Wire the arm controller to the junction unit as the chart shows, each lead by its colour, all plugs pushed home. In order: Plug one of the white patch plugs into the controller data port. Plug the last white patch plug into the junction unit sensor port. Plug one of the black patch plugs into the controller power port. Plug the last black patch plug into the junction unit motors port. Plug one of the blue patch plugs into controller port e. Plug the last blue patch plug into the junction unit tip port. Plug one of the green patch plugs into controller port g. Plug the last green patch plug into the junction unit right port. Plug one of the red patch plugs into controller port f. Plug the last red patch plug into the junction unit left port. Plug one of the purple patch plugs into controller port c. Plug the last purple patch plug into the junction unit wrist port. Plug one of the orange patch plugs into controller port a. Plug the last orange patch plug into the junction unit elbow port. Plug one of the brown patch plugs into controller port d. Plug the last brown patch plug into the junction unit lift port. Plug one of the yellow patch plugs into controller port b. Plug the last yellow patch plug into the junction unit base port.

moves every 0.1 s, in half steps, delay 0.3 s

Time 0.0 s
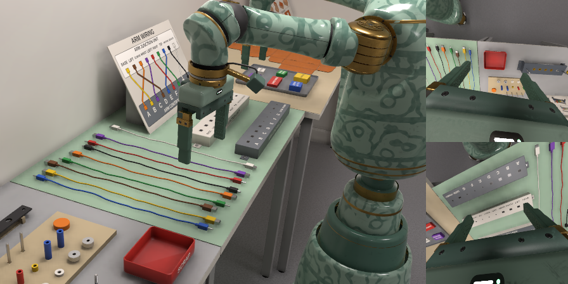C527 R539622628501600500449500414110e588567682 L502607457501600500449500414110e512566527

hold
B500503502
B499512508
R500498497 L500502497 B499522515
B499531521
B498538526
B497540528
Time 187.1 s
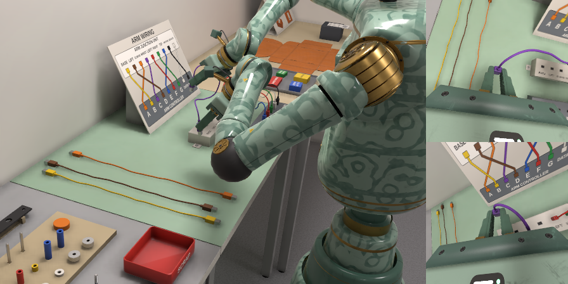C527 R495638623434571526547513587015e572563654 L501645563443579522536501593015e519626482

R502498501501498498500 L505492521504500508500
L502496511
L502498504502500501500
hold
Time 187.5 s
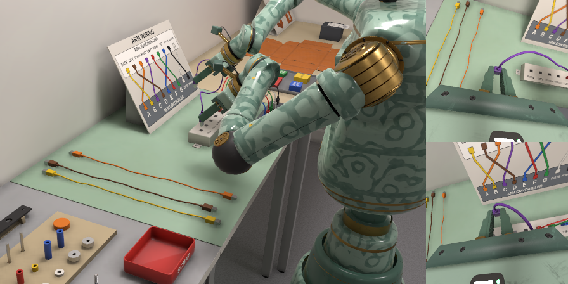C527 R496637626434571526536500593015e577562657 L502642572435572525536501593015e520626491

hold
hold
B499498500
B497492500
B495483500
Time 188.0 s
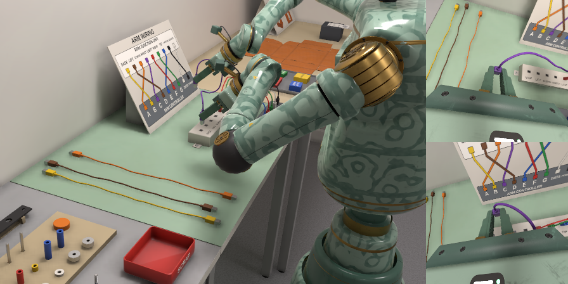C527 R496637626434571526536500593015e577562657 L503642572434571526536500593015e520626492

B492474500
B489467500
B488461500
B487458500
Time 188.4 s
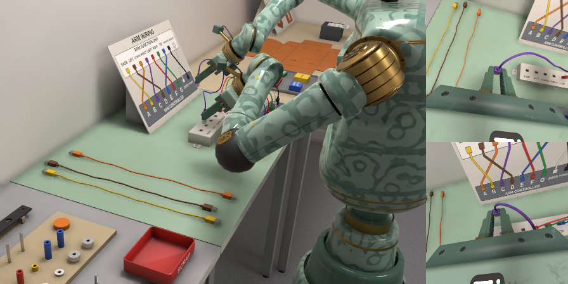C527 R499637628434571526536500593015e579562660 L505642575435571526537500593015e523626495

B486457500
B486456501
B487458501
L500500500 B488463500
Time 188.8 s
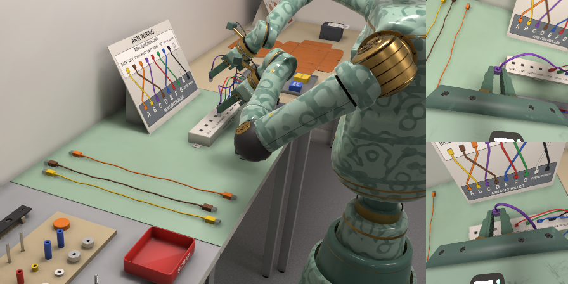C527 R511637644434571526536500593015e593562678 L518642591434571526536500593015e537626512

R500500497 B491470500
B493478500
B496487500
hold
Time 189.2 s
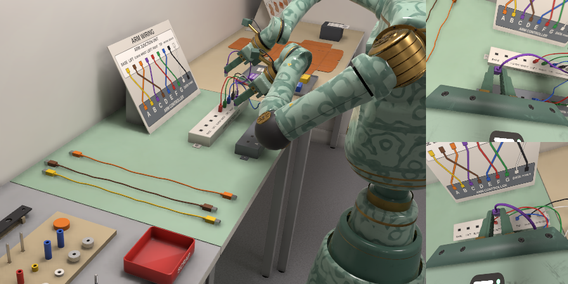C527 R523637659434571525536500593015e604562691 L529642605434571525536500593015e548626526

hold
hold
hold
hold
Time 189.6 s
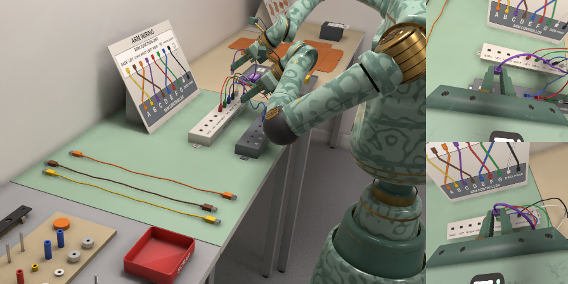C527 R526637662434571525536500593015e606562694 L532642609434571525536500593015e550626528

hold
hold
R507506508 L511510505
R514514518 L524522515
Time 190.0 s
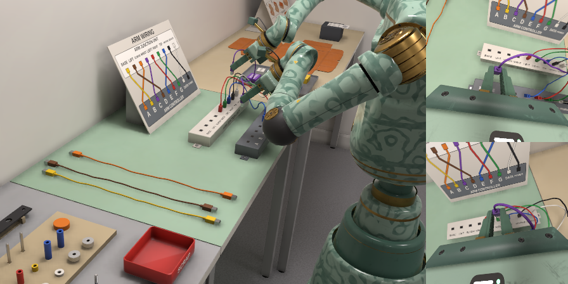C527 R526637662434571525536500593015e606562694 L532642609434571525536500593015e550626528

R522524528e530532527 L541540525500500503500
R525530533e534542528 L551554532502500504500
R522524528e531528522 L544560527
R516516519 L531558518
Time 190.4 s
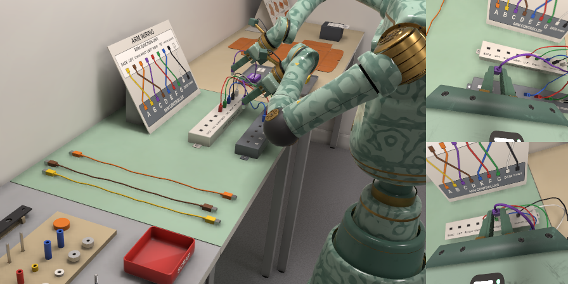C527 R527638664434571525536500593015e607563695 L534644610434571525536500593015e551627530

R510510510 L515546506
L504528501
L501514498500500500500
hold
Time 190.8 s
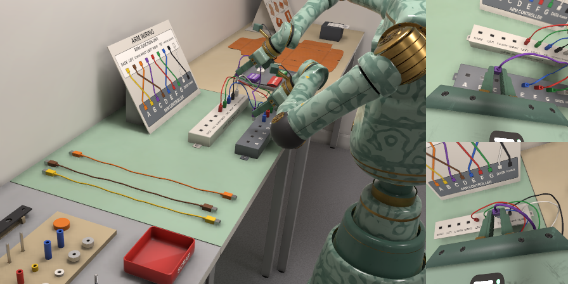C527 R532644670434571525536500593015e614570700 L543657616433569526536500593015e556631534

hold
hold
L502500501
L506504502
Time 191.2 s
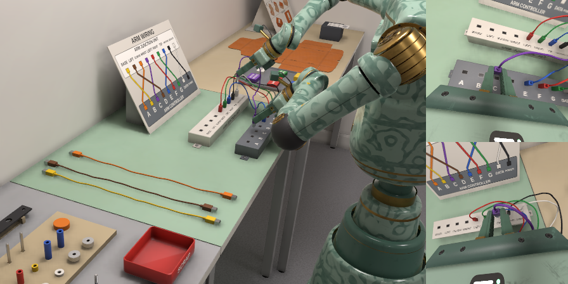C527 R532644670434571525536500593015e614570700 L544661616433569526536500593015e556632534

L508508503
L508508503
L508508503
L508508503
L506508502
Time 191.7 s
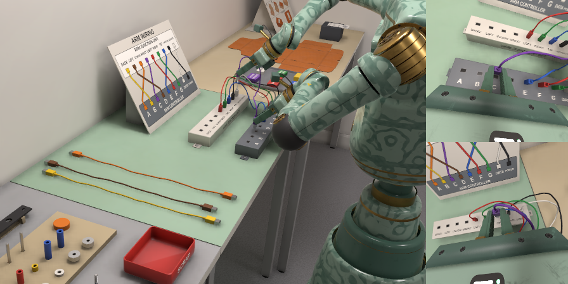C527 R532644670434571525536500593015e614570700 L545663617433569526536500593015e557632535

L503508500
L501508498
L500510500
L500510500
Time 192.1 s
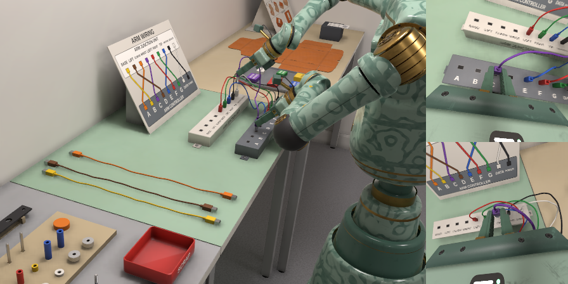C527 R532644670434571525536500593015e614570700 L546665618433569526536500593015e558633535

L500510500
L500514500
L500514500
L500514500
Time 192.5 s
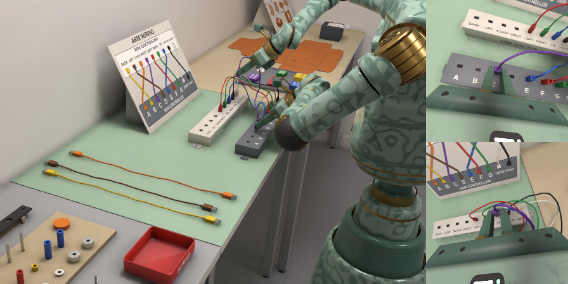C527 R532644670434571525536500593015e614570700 L546667618433569526536500593015e558633535

L500516500
L500518500
L500518500
L500500500500500500500
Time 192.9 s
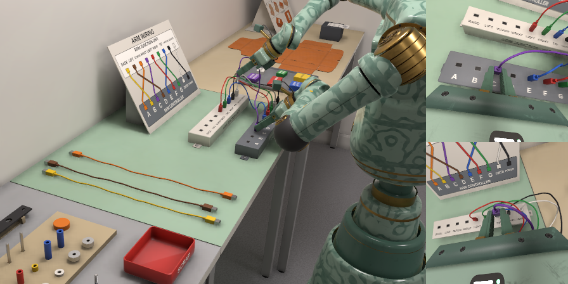C527 R532644670434571525536500593015e614570700 L546669618432569526536500593015e558633535

L499500502500500497500
hold
hold
hold
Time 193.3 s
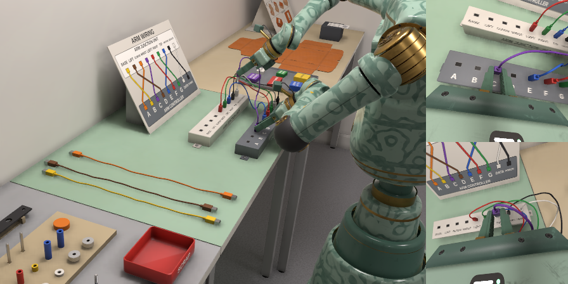C527 R532645670434571525536500593015e614570700 L546669618432569526536500593015e558633535

hold
L500500500
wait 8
L500500500500500500515
L500500500500500500512
hold
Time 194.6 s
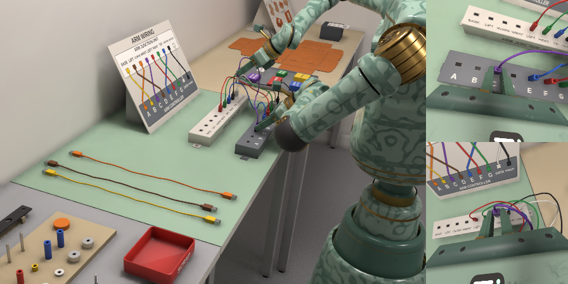C527 R532644670434571525536500593015e614570700 L546669618432569526536500593015e558633535

hold
hold
L503496500
L506492499500502497500
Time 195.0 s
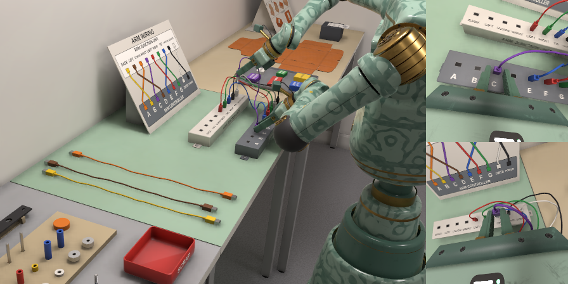C527 R532644670434571525536500593015e614570700 L546669618432569526536500593027e558633535

L512482497
L517468490498500496500
L519452484495500489500
L515438476493500480500
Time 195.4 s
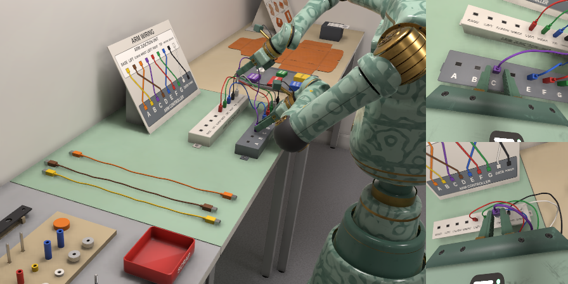C527 R532644670434571525536500593015e614570700 L547667617433570527537500593027e558634535

L508430466488500469500
L500432460484500464500
R500500497 L494450464487502471500e517508515
L489468465489500477500e431450486
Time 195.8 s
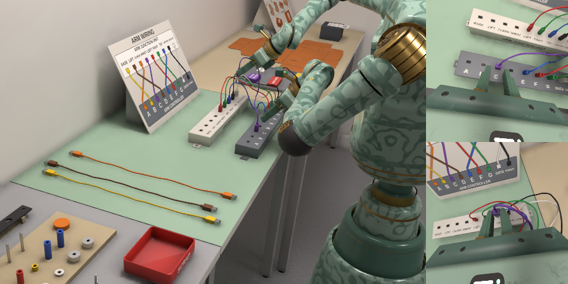C527 R532644670434571525536500593015e614570700 L551656613442578523537499593027e561636534

R498498496 L484474461491498479500e394418469
R490498483 L479478447489498475500e404414452
R484496464 L476478428486500468500e418412430
R473494443 L471480414486500465500e435414413
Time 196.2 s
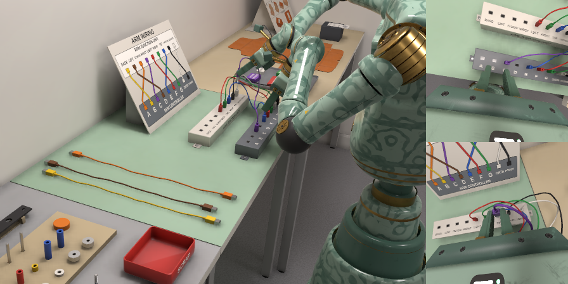C527 R532644670434571525536500593015e614570700 L549646605461590516537499593027e559634535

R461492424 L467480409486498465500e452420410
R455496415 L470482419488498466500e469434420
R455502415 L476484435490500473500
R459518430 L483488455493500482500
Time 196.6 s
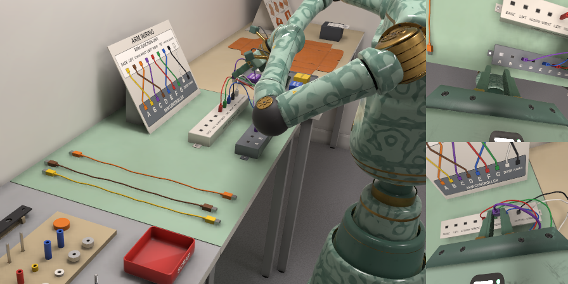C527 R526644658434571525536500593015e603570693 L542642586486599506537500593027e539612515

R465538452498500499500 L492494474495500489500
R473556476 L495496489
R482566494
R490562503
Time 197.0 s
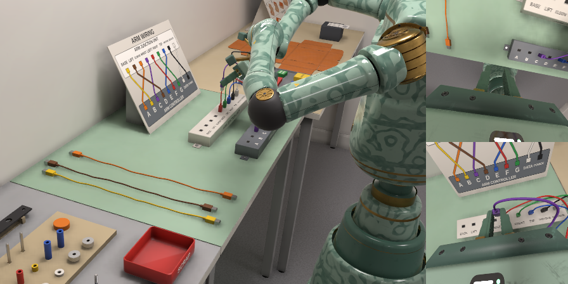C527 R517647644435571526537500593015e593572683 L538639576500600501537499593027e538606506

R498544503
R502524501
R502510501
hold
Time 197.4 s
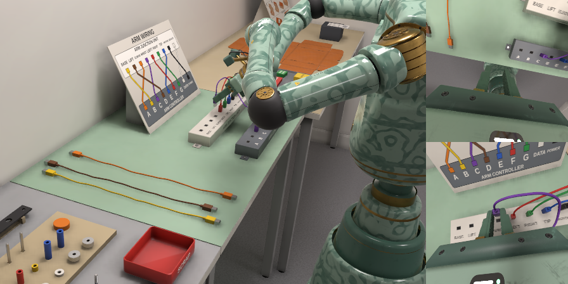C527 R513660642435572525537500593015e588582677 L538639575501600500537499593027e538605505

hold
hold
R501500498
R504504495
R505506494502500501500
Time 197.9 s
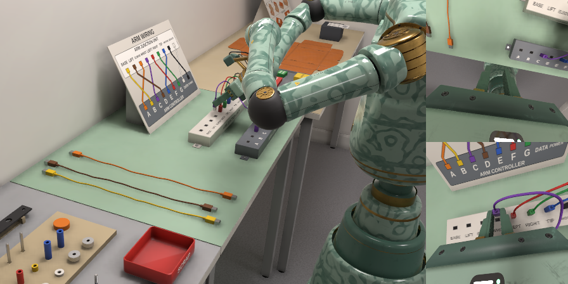C527 R513662642435572525536500593015e588584676 L538639575501600500537499593027e538605505

R505506494
R505506494
R505508494
R504508495
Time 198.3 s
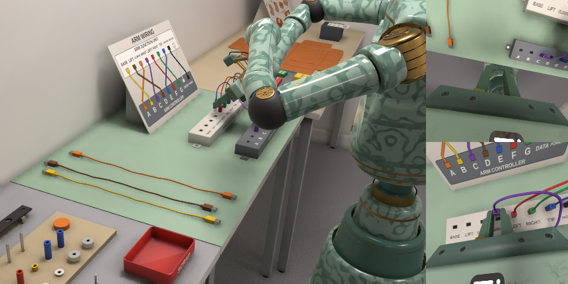C527 R514663641435571526536500593015e588586675 L538639575501600500537499593027e538605505

R502510497
R501510498
R500510500
R500510500
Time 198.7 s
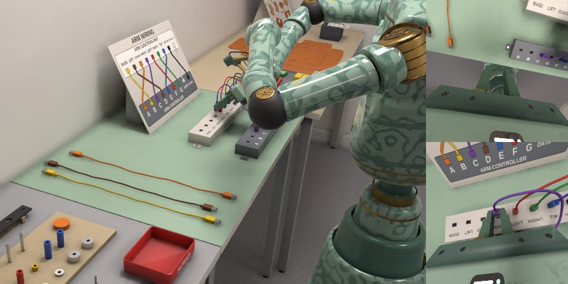C527 R515665640435571526536500593015e588587675 L538639575501600500537499593027e538605505

R501510498
R500512500
R500514500
R500514500
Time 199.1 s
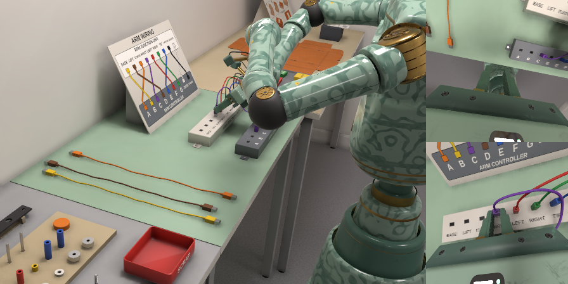C527 R515668640434571526536500593015e588589674 L538639575501600500537499593027e538605505

R500516500
R500518500
R500518500
R502522501
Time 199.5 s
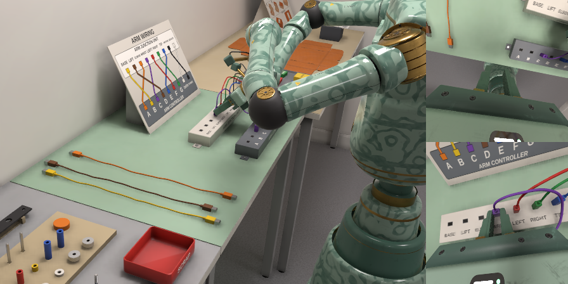C527 R515669640434571526536500593015e588590673 L538639575501600500537499593027e538605505

R500500500500500497500
hold
hold
hold
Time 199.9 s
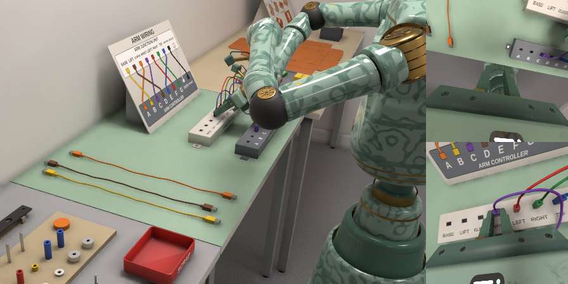C527 R515670640433570526536500593015e588591673 L538639575501600501537499593027e538605505

hold
hold
R500502500498500499514
R500502500498500499512
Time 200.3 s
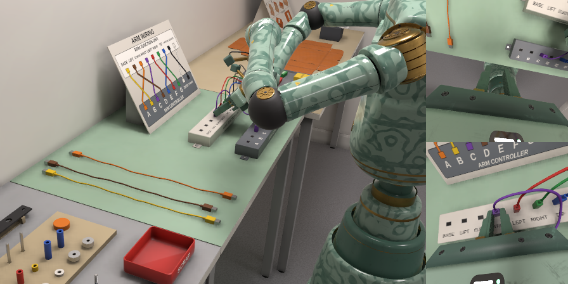C527 R514670640434571526536499593015e587590673 L538639575501600500537499593027e538605505

hold
hold
R503496500
R503494500
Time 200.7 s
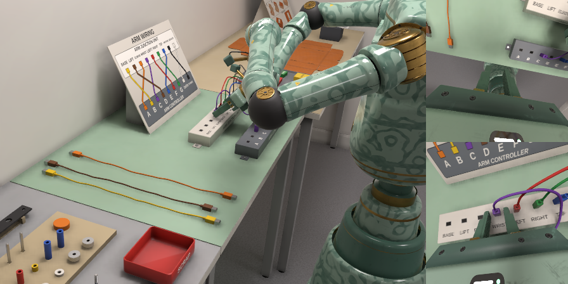C527 R514670640435571526537500593027e587590673 L538639575501600500537499593027e538605505

R506490499
R514478495
R520462497
R523444502
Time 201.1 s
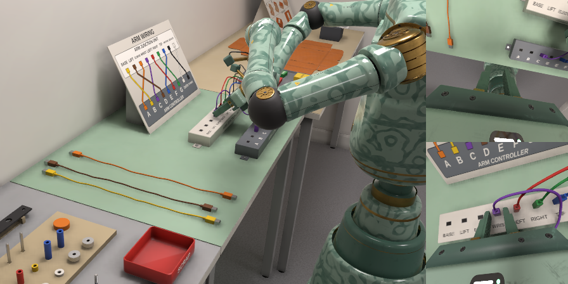C527 R515670640435571526537500593027e588590673 L538639575501600500537499593027e538605505

R525428513 L503500500
R524418528500500500500 L506500502498500499500
R528416543 L516504509496500495500
R536422559e555438557 L533508519495500489500
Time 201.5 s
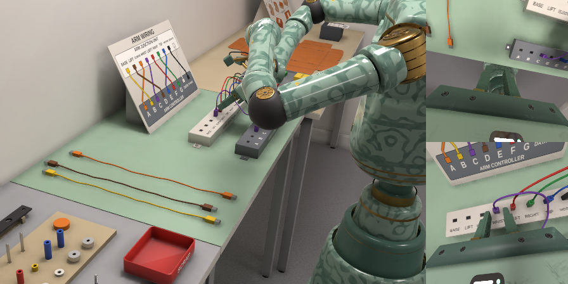C527 R518661640435571526536500593027e589585677 L538639575501600500537499593027e538605505

R542430571500500500500e566444558 L552514531493500480500
R546442576 L571520542490500473500
R545454570 L580520546488500472500
R534468552 L571518542489498475500
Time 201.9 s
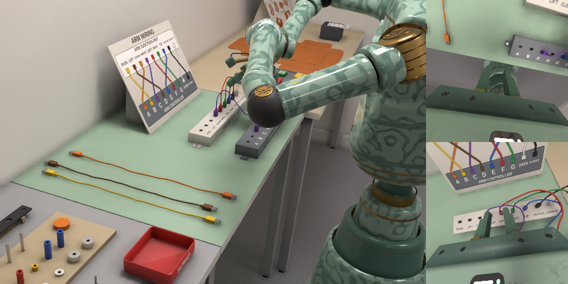C527 R525644649434571525536500593027e598572688 L542640577505600498537500593027e537605508

R521480533 L556514531491498479500
R508492513 L534508518496500485500
R502496504 L516504509499500492500
R500498500500500500500 L508502503500500497500
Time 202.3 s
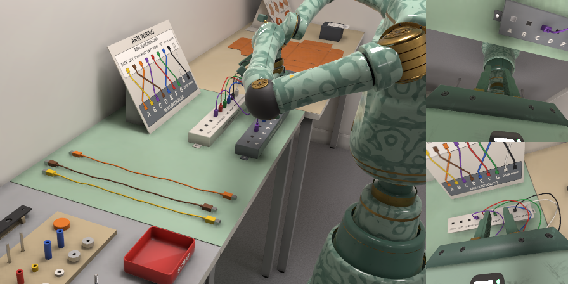C527 R534633663434571525536500593027e614565700 L558645587525596490536500593027e537606521

hold
L500498500
hold
B500502500
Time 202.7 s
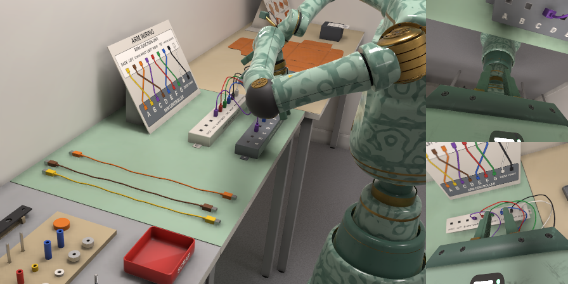C527 R535632665434571525536500593027e616565701 L563646590532594487536500593027e538608525

B502509500
B504520500
B505530500
B507539500
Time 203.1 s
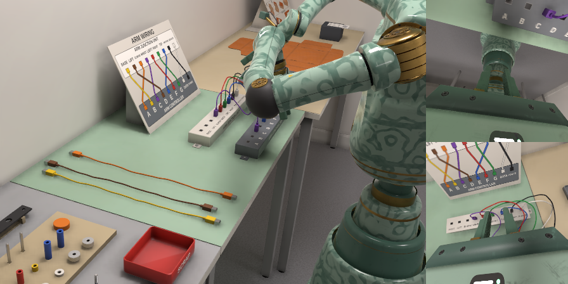C527 R535632665434571525536500593027e616565700 L562646589532594487536500593027e537608525

B508548500
B509555499
B511560500
B511563500
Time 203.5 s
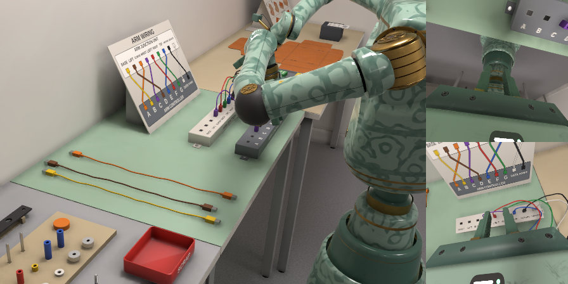C527 R525632649434571525536501593027e606565684 L553646574532594487536500593027e528608509

B511564500
B511563500
B511559500
B510554500
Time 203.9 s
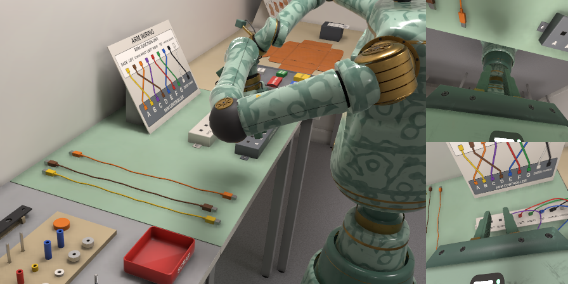C527 R511632625434571525536500593027e592565661 L538646550532594487536500593027e513608485

B508548499
B507540499
B506531500
B503520501
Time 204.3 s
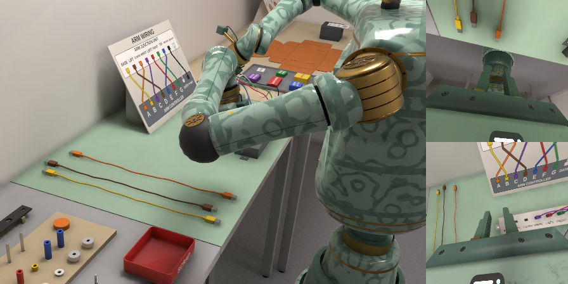C527 R499632606435571525536500593027e582565644 L526646531532594487537500593027e503608469

B501510500
hold
hold
hold
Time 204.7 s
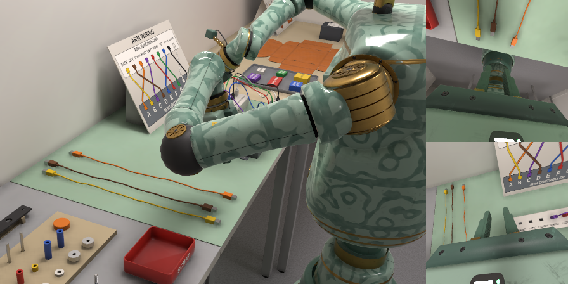C527 R493632595435571525536500593027e574565631 L520646520532594488537500593027e495608456

hold
hold
hold
R499498504485516507500 L501510506498500496500
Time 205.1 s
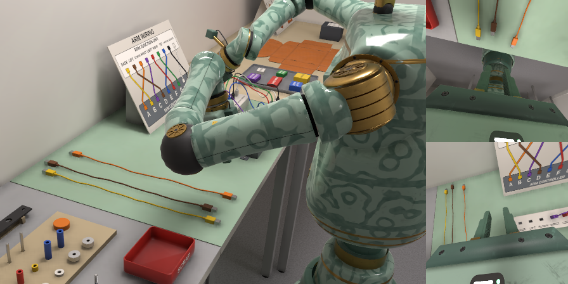C527 R493632596434571525536500593027e574565631 L520646520532594487537500593027e495608456

R500498507468534514500 L503524512494502488500
R499500512453550517500 L505542524491502479500
R497500515442562522500 L504560532488502469500
R497500518438566524500 L504570538486504465500
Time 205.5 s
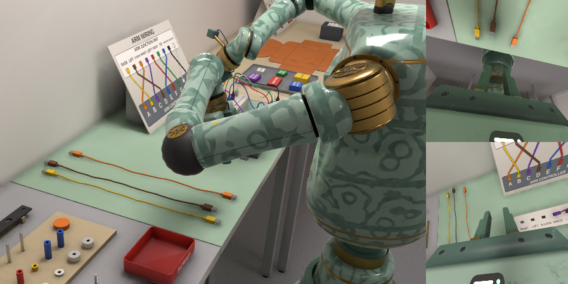C527 R493632596434571525544509589027e575565632 L520648521535593486537500593027e496608457

R497498518437568526500 L505570541486504465500
R498498516437568526500 L504554532488502472500
R498500516439566525500e511518505 L503536520494502481500
R499498512447558521500 L503518510499500492500
